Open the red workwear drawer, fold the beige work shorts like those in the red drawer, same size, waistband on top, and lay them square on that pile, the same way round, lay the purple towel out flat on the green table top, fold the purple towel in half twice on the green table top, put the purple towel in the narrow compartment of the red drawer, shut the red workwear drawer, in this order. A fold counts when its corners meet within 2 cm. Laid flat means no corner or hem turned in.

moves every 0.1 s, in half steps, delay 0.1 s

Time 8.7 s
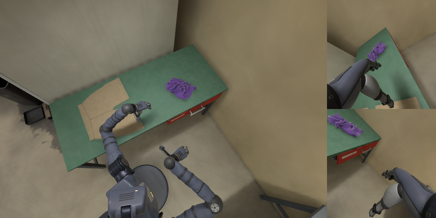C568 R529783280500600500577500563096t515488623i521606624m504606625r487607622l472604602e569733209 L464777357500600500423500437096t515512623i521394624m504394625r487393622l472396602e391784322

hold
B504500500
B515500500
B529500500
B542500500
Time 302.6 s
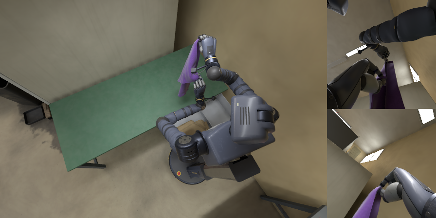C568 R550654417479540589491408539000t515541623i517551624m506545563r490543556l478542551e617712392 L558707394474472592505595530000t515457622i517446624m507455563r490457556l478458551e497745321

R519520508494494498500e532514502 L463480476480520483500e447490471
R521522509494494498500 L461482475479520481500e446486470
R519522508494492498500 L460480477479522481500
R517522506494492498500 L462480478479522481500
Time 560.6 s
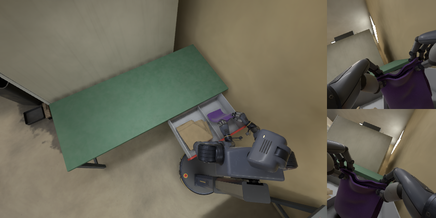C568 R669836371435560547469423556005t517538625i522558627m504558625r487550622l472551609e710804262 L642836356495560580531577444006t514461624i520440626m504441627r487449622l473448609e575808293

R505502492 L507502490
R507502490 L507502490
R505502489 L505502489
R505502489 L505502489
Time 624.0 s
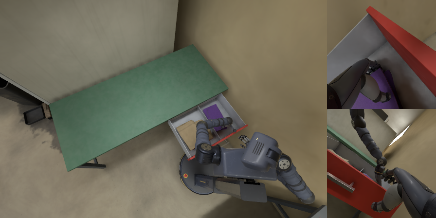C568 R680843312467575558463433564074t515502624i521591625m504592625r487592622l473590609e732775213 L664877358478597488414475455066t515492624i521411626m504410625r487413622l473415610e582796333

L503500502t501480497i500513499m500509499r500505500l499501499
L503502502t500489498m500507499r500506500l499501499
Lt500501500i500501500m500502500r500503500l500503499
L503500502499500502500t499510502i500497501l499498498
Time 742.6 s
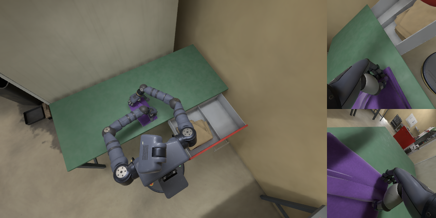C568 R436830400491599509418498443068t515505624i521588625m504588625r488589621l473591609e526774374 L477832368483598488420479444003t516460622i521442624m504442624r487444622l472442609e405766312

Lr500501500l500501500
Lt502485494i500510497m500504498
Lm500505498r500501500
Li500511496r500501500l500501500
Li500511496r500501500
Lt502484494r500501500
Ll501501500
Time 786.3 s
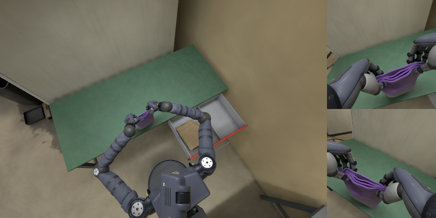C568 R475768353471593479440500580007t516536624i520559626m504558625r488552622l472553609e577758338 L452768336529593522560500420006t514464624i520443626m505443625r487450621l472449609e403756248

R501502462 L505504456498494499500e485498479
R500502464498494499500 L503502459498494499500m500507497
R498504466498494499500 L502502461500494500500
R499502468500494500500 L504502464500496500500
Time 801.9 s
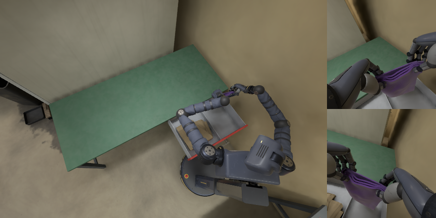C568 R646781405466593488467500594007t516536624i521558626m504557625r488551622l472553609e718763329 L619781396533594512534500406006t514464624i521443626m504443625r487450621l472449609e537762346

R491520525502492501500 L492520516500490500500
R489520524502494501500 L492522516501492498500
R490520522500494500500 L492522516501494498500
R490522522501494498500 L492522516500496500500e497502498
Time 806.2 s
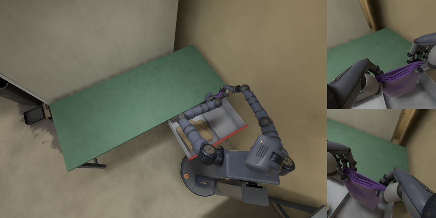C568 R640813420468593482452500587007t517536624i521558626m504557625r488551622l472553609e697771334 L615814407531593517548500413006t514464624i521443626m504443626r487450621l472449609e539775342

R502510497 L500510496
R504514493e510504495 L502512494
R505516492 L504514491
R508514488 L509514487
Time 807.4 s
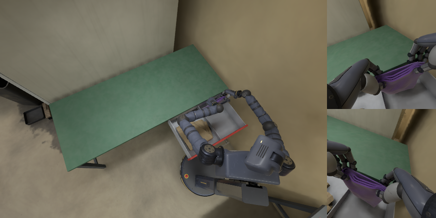C568 R645821410468593483452500587007t517536624i521558626m504557625r488551622l472553609e709778327 L620821397531593517549500413006t514464624i521443626m504443626r487450621l472449609e541780340

R510510480 L510510480
R509512482 L510512480
R511512483 L509512482
R509512482 L509514482
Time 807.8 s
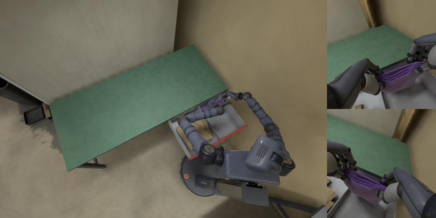C568 R647823407469593483452500588007t517536624i521558626m504557625r488551622l472553609e713780324 L622823393531593517548500413006t514464624i521443626m504443626r487450621l472449609e542781339

R509512482 L509514482
R509514482 L509512482
R509514482 L509514482
R511514483 L509514482
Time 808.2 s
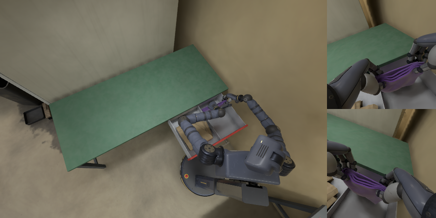C568 R649826403469593483452500588007t517536624i521558626m504557625r488551622l472553609e716783321 L624826390531593517548500413006t514464624i521443626m504443626r487450621l472449609e543784338

R511514483 L509514482
R508514484 L508514484
R508514484 L508516484
R508516484 L508516484
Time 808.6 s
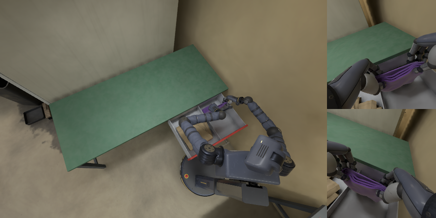C568 R651829399469593483452500588007t517536624i521558626m504557625r488551622l472553609e719785318 L626829386531593517548500413006t514464624i521443626m504443626r487450621l472449609e544786337

R508516484 L508516484
R510514485 L508514484
R511516483 L508514484e506506499
R508516484 L508516484e506506499
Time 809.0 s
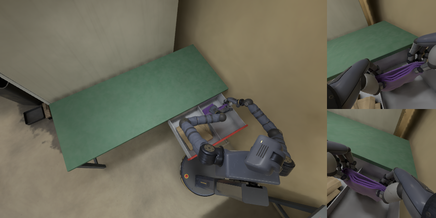C568 R653833396468593483452500588007t517536624i521558626m504557625r488551622l472553609e721787315 L628833383531593517548500413006t514464624i521443626m504443626r487450621l472449609e546788337

R508516484 L508518484e507508497
R509516487 L508518484
R509518487e512502489 L507516485
R507516485 L506516487
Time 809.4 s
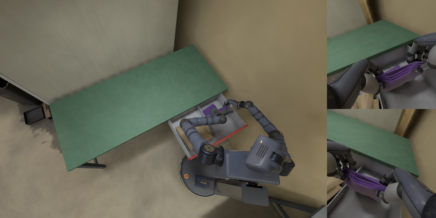C568 R655836393468593483452500588007t517536624i521558626m504557625r488551622l472553609e723788312 L630836380531593517549500413006t514464624i521443626m504443626r487450621l472449609e547790336

R508514488 L506516487
R507512490 L505512489
R504510493 L504510493
R503506495 L502506497
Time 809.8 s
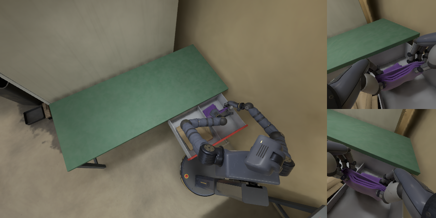C568 R656839391468593483452500588007t517536624i521558626m504557625r488551622l472553609e725789310 L631839377531593517548500413006t514464624i521443626m504443626r487450621l472449609e548792335

L500504496
R501500498 L499500497
hold
R500500500
hold
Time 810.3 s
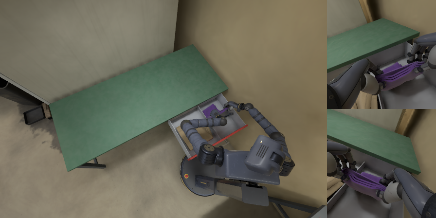C568 R656840390468593483452500588007t517536624i521558626m504557625r488551622l472553609e725789310 L631840377531593517548500413006t514464624i521443626m504443626r487450621l472449609e548792334

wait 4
L500500500
hold
R501500498 L501500498
R502502497 L500502496
R503506495 L502506494
R504508493 L504508493
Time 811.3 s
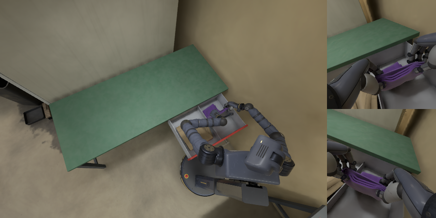C568 R656840390468593483452500587007t517536624i521558626m504557625r488551622l472553609e725790309 L631841376531593517548500413006t514464624i521443626m504443626r487450621l472449609e549793334

R505510492 L505510492
R508512488 L506512487
R507514485 L507514485
R507514485 L507514485
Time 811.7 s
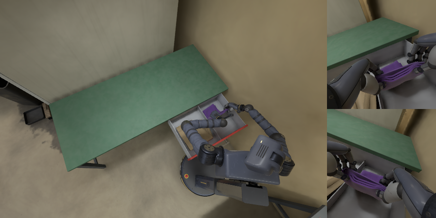C568 R658843387468593483452500588007t517536624i521558626m504557625r488551622l472553609e727791307 L633843374531593517549500413006t514464624i521443626m504443626r487450621l472449609e550794333

R507514485 L507514485
R507514485 L507514485
R509514487 L507514485
R509514487 L507514485
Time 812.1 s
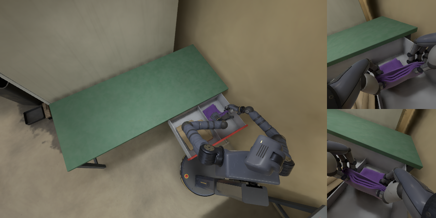C568 R659846384469593483452500587007t517536624i521558626m504557625r488551622l472553609e728792304 L634846371531593517549500413006t514464624i521443626m504443626r487450621l472449609e551796332

R509514487 L507514485e507504497
R509514487 L507514485e507504500
R507514485 L507514485
R507514485 L507516485
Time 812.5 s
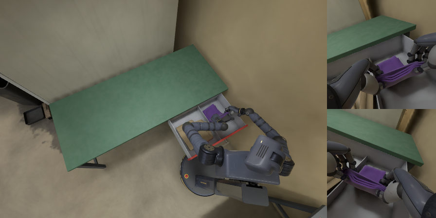C568 R661849381468593483452500588007t517536624i521558626m504557625r488551622l472553609e730793302 L636849368531593517549500413006t514464624i521443626m504443626r487450621l472449609e553798331

R509514487 L507514485
R509516487 L507514485
R507514485 L507514485
R507514485 L507514485
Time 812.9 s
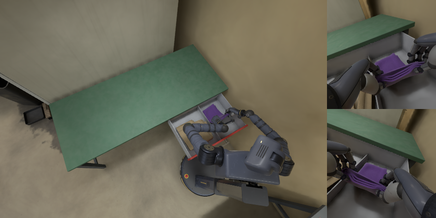C568 R663853378468593483452500588007t517536624i521558626m504557625r488551622l472553609e731794299 L637853365531593517548500413006t514464624i521443626m504443626r487450621l472449609e555800329

R510514485 L507514485
R510514485 L507514485
R507514485 L508514484
R507514485 L508514484
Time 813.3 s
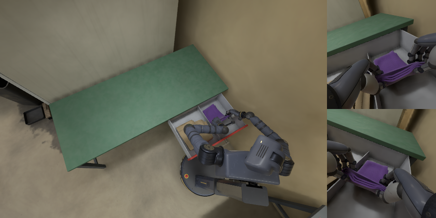C568 R664856375468593483452500588007t517536624i521558626m504557625r488551622l472553609e732795296 L639856362531593517548500413006t514464624i521443626m504443626r487450621l472449609e556802328

R509514487 L507514485
R509514487 L507514485
R507514485 L507514485
R507514485 L507514485
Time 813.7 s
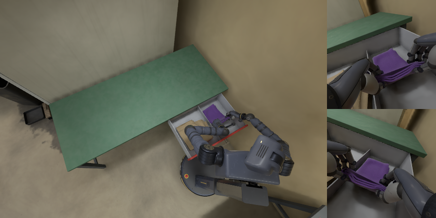C568 R666859372468593483452500588007t517536624i521558626m504557625r488551622l472553609e733795294 L641859359531593517549500413006t514464624i521443626m504443626r487450621l472449609e558804326

R509512487 L507512485e508502498
R508510488 L508512488
R507510490 L505510492
R504508493 L503508492
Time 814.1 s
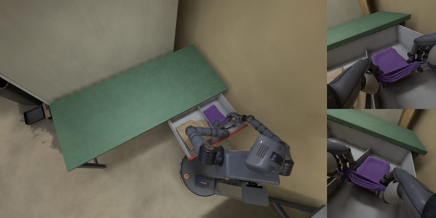C568 R667861370468593483452500587007t517536624i521558626m504557625r488551622l472553609e734796291 L642862357531593517549500413006t514464624i521443626m504443626r487450621l472449609e560805325

R503504495 L502504494
hold
R501500498
R500500500
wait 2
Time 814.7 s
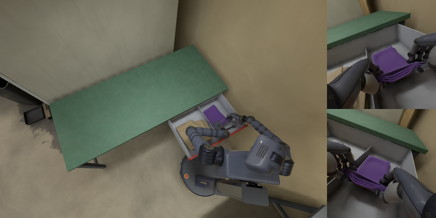C568 R668862369468593483452500588007t517536624i521558626m504557625r488551622l472553609e735796291 L643862356531593517548500413006t514464624i521443626m504443626r487450621l472449609e560805325

R499498502 L500498500502500501500
R499494502502500501500 L499496502
R498490503505500503500 L497490505506500502500
R496486507508500503500 L496486507508500503500
R493482510511500505500 L495482508510500507500
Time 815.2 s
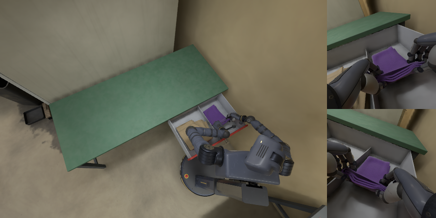C568 R667861370467593485452497588007t517536624i521558626m504557625r488551622l472553609e735796290 L642861357530593520548503413006t514464624i521443626m504443626r487450621l472449609e560805325

R494478513512500508500 L492478512512500508500
R494476513513500509500 L491476513515500507500
R493474515515500507500 L490474515515500507500
R490474515515500507500l500499500 L490472515513500509500
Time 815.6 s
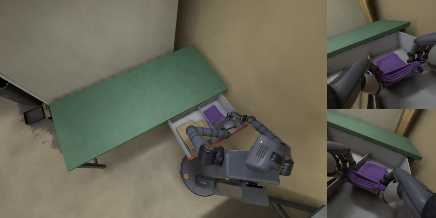C568 R666856373463593493452487587006t517536624i521558626m504557625r488551622l472553609e736796289 L640856360526592528548513413006t514464624i521442626m504443626r487450621l472449609e561804327

R491472518515500510500 L492472516515500510500e505488515
R491472518515500510500 L492474516516500508500e505488515
R492474516516500508500 L491474518516498508500e504488512
R490474515515500507500 L489474517515498507500
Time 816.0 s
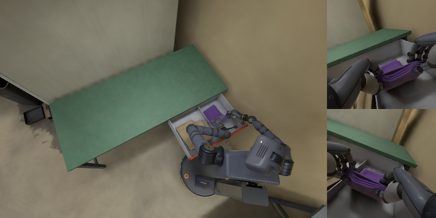C568 R664850377457590503453475585006t517536624i521559626m504557625r488551622l472552609e735797288 L638850364520590538547526415006t514464624i521442626m504443626r487450621l472449609e561801329

R489474517513500509500 L489474517513500509500
R491474518513500509500 L489474517515500510500
R491476518515500510500 L491476518516500508500
R491474518516500508500 L491476518515500507500
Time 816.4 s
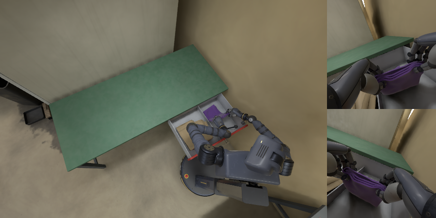C568 R661845381452587513455463581006t517537624i521559626m504557626r488551622l472552609e734798288 L636845368514587548545537419006t514463624i521442626m504443626r487450621l472449609e562799331

R491476518515500507500 L489476517515500507500
R491476518515500507500 L489474517515500507500
R491476518513500509500 L491476518515500510500
R490474520515500510500 L490476520515500510500e502484516
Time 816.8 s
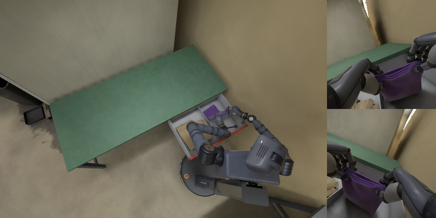C568 R659839385447582522457452577006t517537624i521559626m504557626r488551622l472552609e731801287 L634839372510582557542548423006t514463623i521442626m504442626r487450621l472449609e561797333

R488474518515500510500 L490476520515500507500
R489476517515502507500 L488476518513500506500
R488476518515502507500 L488476518515500507500
R490476520513500509500 L489476517513500509500
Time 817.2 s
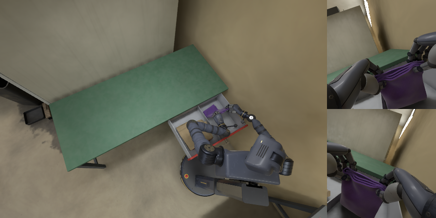C568 R657834390443576531461442571006t517537624i521559626m504557626r488551622l472552609e726805287 L631834376505576565539558429006t515463623i521441626m504442626r487450621l472449609e561794336

R490478520513500509500 L490476520513498509500
R490476520515500507500 L490476520515498507500
R490476520515500507500 L490478520515500507500e489504495
R488476518512500508500 L488478518513500506500e484512487
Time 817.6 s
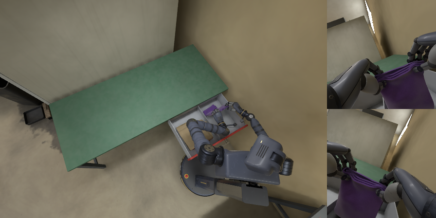C568 R654828394438569538464433565006t517537624i521559626m504557626r488551622l472552609e720808288 L629828381501569572536567435006t515462623i521441626m504442626r487450621l472449609e560793337

R488478518512500508500 L488478518513500506500e484512487
R489478521515500507500 L489476521515500507500e486510489
R489478521515500507500 L489478521513500509500e487510487
R489478521512502508500 L487478520513500509500e487510487
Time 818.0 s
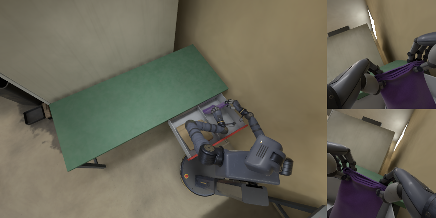C568 R652823399435562544468425558006t517537624i521559626m504557626r488551622l472552609e712811290 L626823386497562578532575442006t515462623i521441627m504442626r487450621l472449609e557795334

R487478520512502508500 L487478520513500506500e486510489
R487478520513500506500 L487480520513500506500e487512487
R489478521511500505500 L489478521513500506500e488510490
R489480524510500507500 L489480521511500505500e489500495
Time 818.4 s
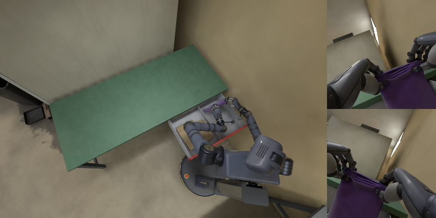C568 R649819404432555549472419551006t517537624i521559626m504557626r488551622l472552609e706812293 L624819390494555584528581449006t515462623i521441627m504442626r487450621l472449609e554797332

R488480523512500508500 L489480521511500505500
R487480520510500507500 L489480521511500505500
R489484517509500504500 L488484518510500507500
R492486516509500504500 L490486515508500505500
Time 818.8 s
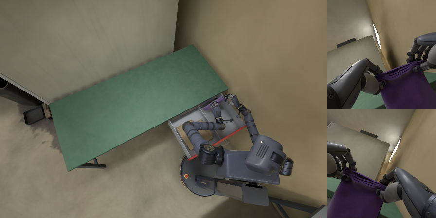C568 R646814408430548553475414545006t517537624i521559626m504557626r488551622l472552609e699812297 L621814395492548587525586455005t515462623i521440627m504442626r487450621l472449609e552796333

R492488512507500504500 L492488512508500503500
R495492508 L495492508
R498496503502500501500 L497496505503500502500
hold
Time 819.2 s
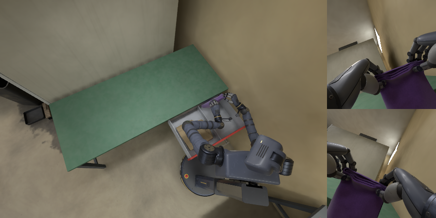C568 R645812411429544554477412542006t517537624i521559626m504557626r488551622l472552609e697811299 L620812398492544589523588459005t515461623i521440627m504442626r487450621l472449609e552795333

R500498500
hold
R500498500
hold
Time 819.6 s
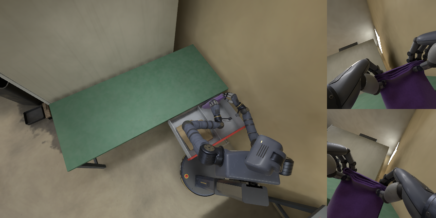C568 R645812411429544555477412541006t517537624i521559626m504557626r488551622l472552609e697811299 L620812398491543590523588459005t515461623i521440627m504442626r487450621l472449609e552794333

hold
hold
hold
hold
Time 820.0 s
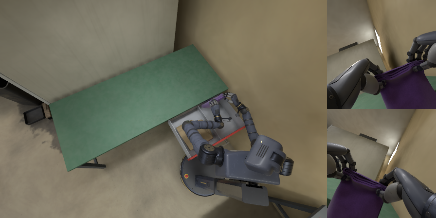C568 R645812411429544555477412541006t517537624i521559626m504557626r488551622l472552609e697811299 L620812398491544590523588459005t515461623i521440627m504442626r487450621l472449609e552794333

hold
hold
hold
hold
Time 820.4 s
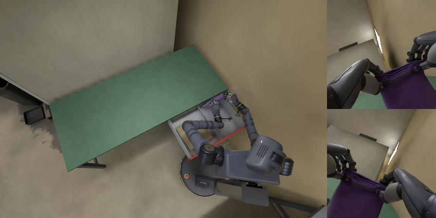C568 R645812411429544555477412541006t517537624i521559626m504557626r488551622l472552609e697811299 L620812398491544590523588459005t515461623i521440627m504442626r487450621l472449609e552795333

hold
hold
hold
hold
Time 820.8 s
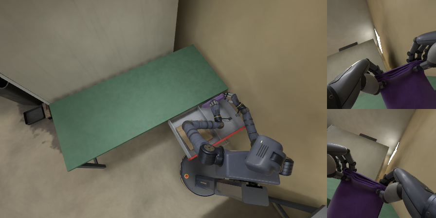C568 R645812411429544555477412541006t517537624i521559626m504557626r488551622l472552609e697811299 L620812398491544590523588459005t515461623i521440627m504442626r487450621l472449609e552795333

hold
hold
hold
hold
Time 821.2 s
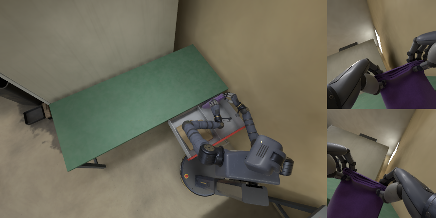C568 R645812411429544555477412541006t517537624i521559626m504557626r488551622l472552609e697811299 L620812398491544590523588459005t515461623i521440627m504442626r487450621l472449609e552795333

R499500502 L499498502
R498500503 L498500503
R496500507 L495500508500500500500
R494502513 L492502512
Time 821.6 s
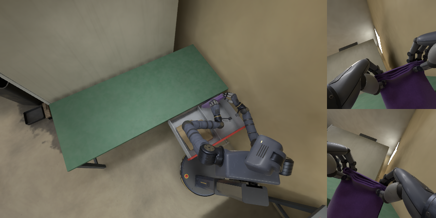C568 R645812412429544555477412541006t517537624i521559626m504557626r488551622l472552609e696811300 L619812398491544590523588459005t515461623i521440627m504442626r487450621l472449609e551794333

R491504518 L492504516
R490508520 L491510518
R492516516 L489516517
R492520512 L492522512
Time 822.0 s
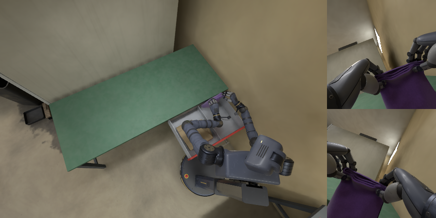C568 R643814415429544555477412541006t517537624i521559626m504557626r488551622l472552609e692809304 L617814402491544590523588459005t515461623i521440627m504442626r487450621l472449609e551794333

R497526505 L497526505
R500528500 L501528498
R504526493 L504526493e508508498
R506522487 L506522487e508506498
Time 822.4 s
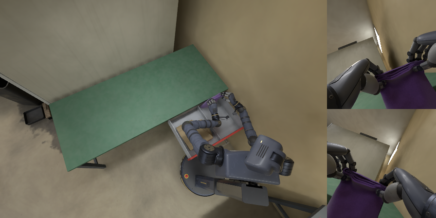C568 R642819416429544555477412541006t517537624i521559626m504557626r488551622l472552609e690809305 L617819403491544589523588459005t515461623i521440627m504442626r487450621l472449609e552796332

R510516480 L510516480
R514510475e516512475 L514510475
R516508472e520514473 L516506472
R516506472 L516506472
